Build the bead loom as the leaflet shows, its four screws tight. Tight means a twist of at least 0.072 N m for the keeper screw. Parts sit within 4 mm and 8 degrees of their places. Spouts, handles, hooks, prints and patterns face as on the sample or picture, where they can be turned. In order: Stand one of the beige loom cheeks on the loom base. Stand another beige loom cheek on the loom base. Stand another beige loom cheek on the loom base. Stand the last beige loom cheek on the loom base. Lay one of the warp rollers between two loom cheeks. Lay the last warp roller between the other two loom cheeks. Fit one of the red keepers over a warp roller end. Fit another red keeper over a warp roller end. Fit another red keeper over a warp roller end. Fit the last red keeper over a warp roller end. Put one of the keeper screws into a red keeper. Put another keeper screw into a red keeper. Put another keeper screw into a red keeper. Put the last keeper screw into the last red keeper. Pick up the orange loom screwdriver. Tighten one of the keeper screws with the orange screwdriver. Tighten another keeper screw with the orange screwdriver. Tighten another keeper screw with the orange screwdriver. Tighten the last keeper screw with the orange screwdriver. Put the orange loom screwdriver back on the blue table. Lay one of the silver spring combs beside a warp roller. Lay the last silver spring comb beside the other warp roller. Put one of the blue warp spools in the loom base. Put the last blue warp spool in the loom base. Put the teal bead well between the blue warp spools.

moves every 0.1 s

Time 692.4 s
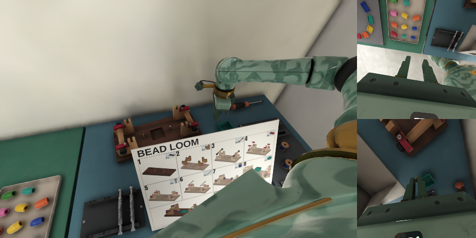C550 R537619354501600498503502600008e603546322 L397572254503600494598498519032e374528189 E469550

R432493508500492500500
R432494507500492500500
R432493506500492500500
R431493506500493501500
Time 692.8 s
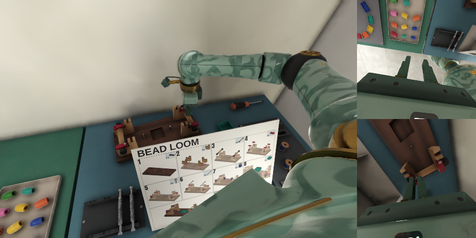C550 R508617357502600497492503600008e579552334 L397572254503600494598498519032e374528189 E469550

R431493506500493501500
R432494506500494501500
R432494505500494500500
R436494505
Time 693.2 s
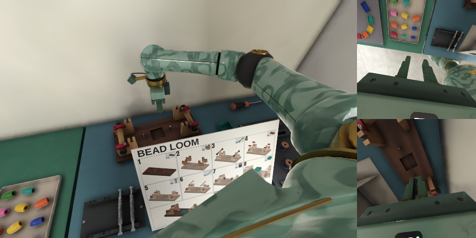C550 R480614359502600496483504598008e551553338 L397572254503600494598498519032e374528189 E469550

R444494504501498501500
R457496503
R471498502
R484499502
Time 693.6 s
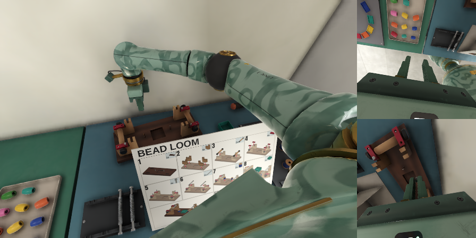C550 R463612360502600497482503598008e531552334 L397572255503600494598498519032e374528189 E469550

hold
hold
hold
hold
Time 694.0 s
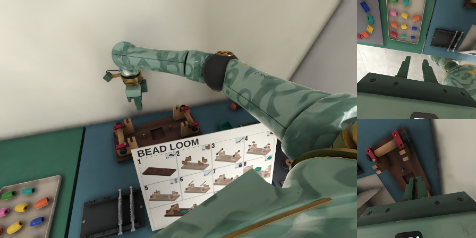C550 R463612360501600498482503598008e529552334 L397572255503600494598498519032e374528189 E469550

B500499505
B498496519
B497492537
B496489551
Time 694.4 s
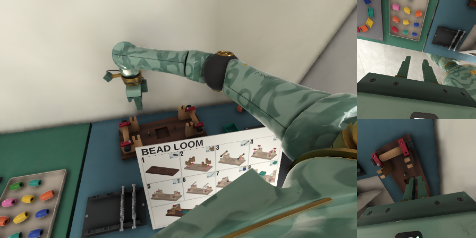C550 R463612360501600497482503598008e529552333 L397573254503600494598498519032e374528189 E469550

B496488555
R500499500 B496489549
B497492534
B499497516
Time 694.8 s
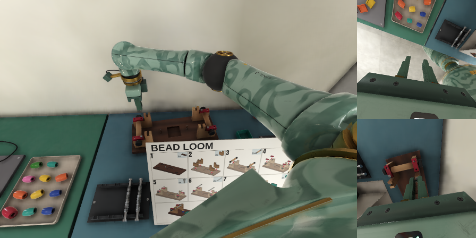C550 R463612360501600498482503598008e529552334 L397572255503600495598498519032e373528190 E469550

hold
hold
hold
hold
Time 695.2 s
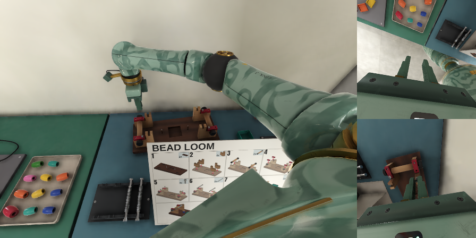C550 R463612360501600497482503598008e529552333 L397573254503600494598498519032e374528189 E469550

hold
hold
R500501500
R500510499
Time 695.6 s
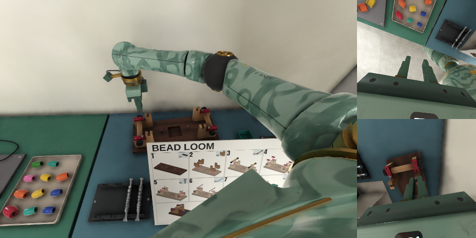C550 R463613360501600498482503598008e529552334 L397572255503600494598498519032e374528189 E469550

R499518498
R499520498
R499517499
R500509499
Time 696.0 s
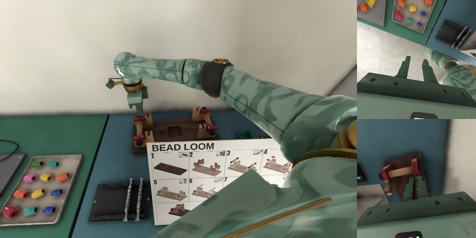C550 R462620360501600497482503598008e527556332 L397572254503600494598498519032e374528189 E469550

hold
hold
R500500500500499500500
R500500500
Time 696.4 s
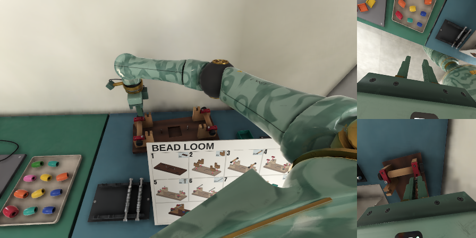C550 R462621360501600498481503598008e527556332 L397572255503600494598498519032e374528189 E469550

hold
hold
R500502500500500502500
R499504500500501504500
R499505500499501505500
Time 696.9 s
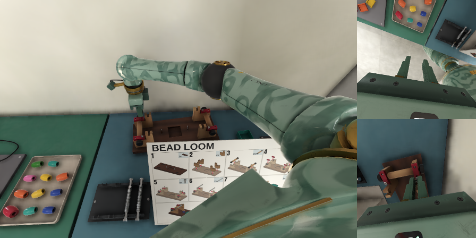C550 R462622360499600497482502598008e528557332 L397572255503600494598498519032e374528189 E469550

R499505500499500505500
R499506499
R500506499
R500505500
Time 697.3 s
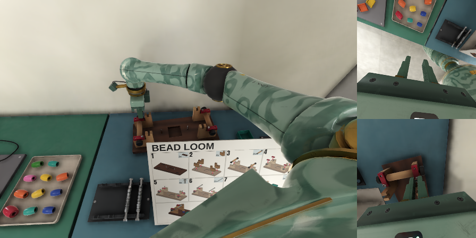C550 R462624360494600496481503598008e530559332 L397572255503600494598498519032e374528189 E469550

R501505500
R500500500
hold
hold
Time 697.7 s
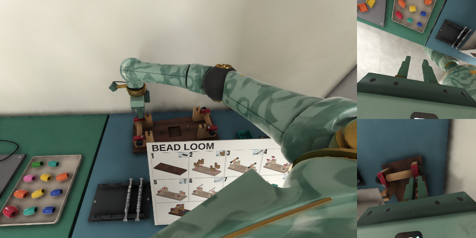C550 R462624360494600496481503598008e530559332 L397572254503600494598498519032e374528189 E469550

hold
hold
hold
R500497500
R500494500
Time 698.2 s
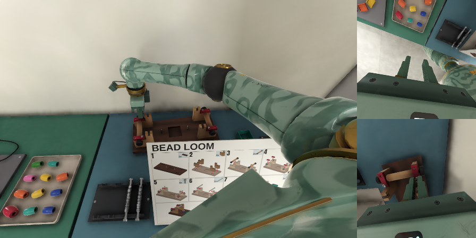C550 R461624360494600496481503598008e530559332 L397572254503600494598498519032e374528189 E469550

R500490500
R501489500
R501492499
hold
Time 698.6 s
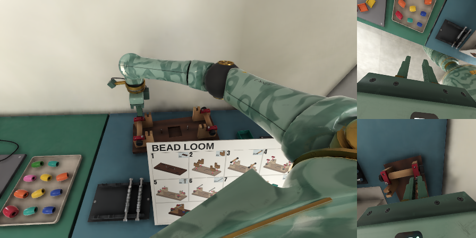C550 R462620360494600496481502598008e531557333 L397572255503600494598498519032e374528189 E469550

hold
hold
R500501500
R500503500
R500505499
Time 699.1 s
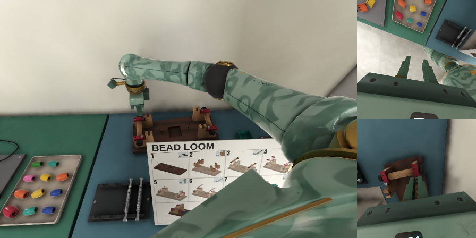C550 R462621360494600496481503598008e530558332 L397572255503600494598498519032e374528189 E469550

R501505499
R501506499
R501505499
R500503499
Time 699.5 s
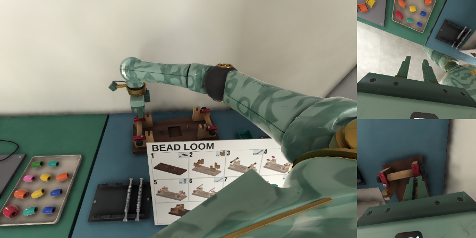C550 R462624359494600496482503598008e530559332 L397572255503600494598498519032e374528189 E469550

R500502500
R500503500
R501504500
R500500500
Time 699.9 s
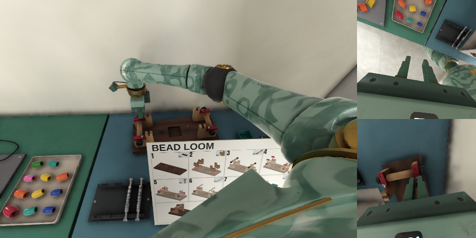C550 R462625360494600496481502598008e530559332 L397572255503600495598498519032e374528189 E469550

hold
hold
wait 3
R500497500
R500495500
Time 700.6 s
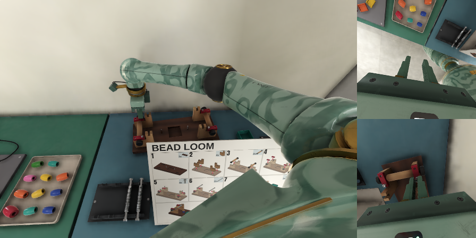C550 R462624360494600496481503598008e530559332 L397572255503600494598498519032e374528189 E469550

R500491500
R501488500
hold
hold
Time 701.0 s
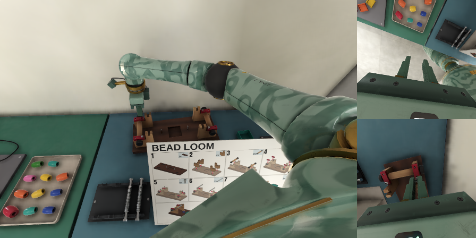C550 R462621360494600497481502598008e531557333 L397572255503600494598498519032e374528189 E469550

R500500499
hold
hold
R501502500
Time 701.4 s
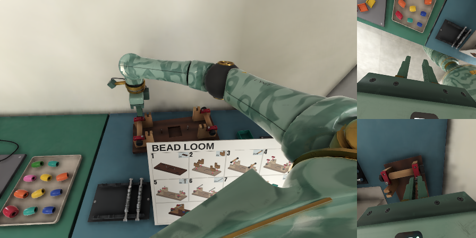C550 R462621360494600496482503598008e531557333 L397572255503600494598498519032e374528189 E469550

R501504500
R501505500
R501505500501500500500
R501506500
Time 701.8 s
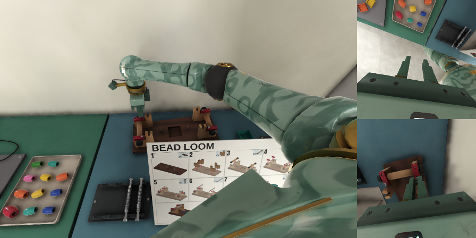C550 R462623360494600497481502598008e531559332 L397572255503600494598498519032e374528189 E469550

R501504500
R501502500
R501502500
R500504500
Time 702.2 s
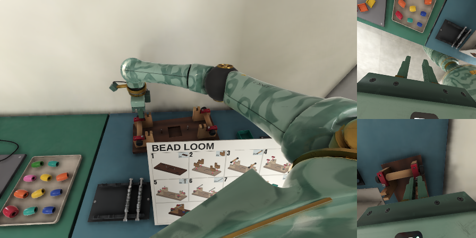C550 R462624360494600497481502598008e531559332 L397572255503600494598498519032e374528189 E469550

R500505499
R501506499
R501506499
R501505500
